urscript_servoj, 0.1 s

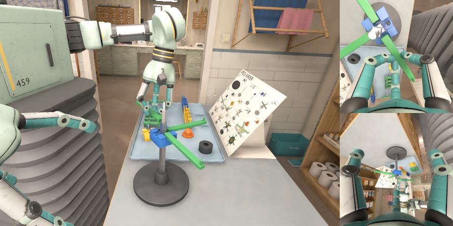R joints 78 80 -64 136 -94 79 80, 350 -234 267, 18 55 -81, -70 65 29, 142, tips 0 -82 147, 71 41 146, -71 41 146. L joints 96 35 -88 118 -108 104 -81, 391 96 229, -13 -13 -98, -65 -74 18, 9, tips 0 18 145, 6 -8 141, -5 -8 141. Torso joints 426. Base. Camera 552 -400 471, -19 88 -43, 97 24 5
servoj([1.3566, 1.4045, -1.1168, 2.3824, -1.6387, 1.3805, 1.4036]) # right
rq_move(0) # right
set_thumb([0.000, -0.082, 0.147]) # right
set_index([0.071, 0.041, 0.146]) # right
set_middle([-0.071, 0.041, 0.146]) # right
servoj([1.6811, 0.6066, -1.5330, 2.0604, -1.8773, 1.8168, -1.4090]) # left
rq_move(240) # left
set_thumb([0.000, 0.018, 0.145]) # left
set_index([0.006, -0.008, 0.141]) # left
set_middle([-0.005, -0.008, 0.141]) # left
set_torso([0.426])
set_base([0.000, 0.000, 0.0000])

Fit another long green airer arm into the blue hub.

servoj([1.3563, 1.4043, -1.1168, 2.3817, -1.6376, 1.3800, 1.4027]) # right
set_thumb([0.000, -0.083, 0.147]) # right
servoj([1.6738, 0.6039, -1.5367, 2.0612, -1.8856, 1.8073, -1.4187]) # left
rq_move(245) # left
set_thumb([0.000, -0.005, 0.132]) # left
set_index([-0.012, 0.007, 0.126]) # left
set_middle([0.012, 0.006, 0.127]) # left
